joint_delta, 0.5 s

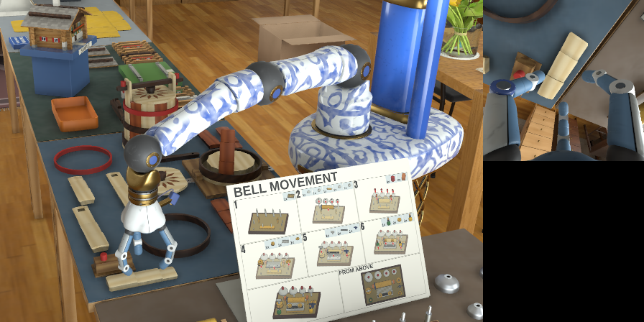R joints -7 78 -15 33 14 69 -71, 715 30 60, 1 -1 -100, 34 94 -1, 68, tips 0 -42 146, 36 20 146, -37 21 147. Torso joints 575. Base. Camera 1390 1041 899, -61 -65 -44, -74 67 4

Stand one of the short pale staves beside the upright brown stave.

R505524504479502499500496t500502500i499500500m502499500
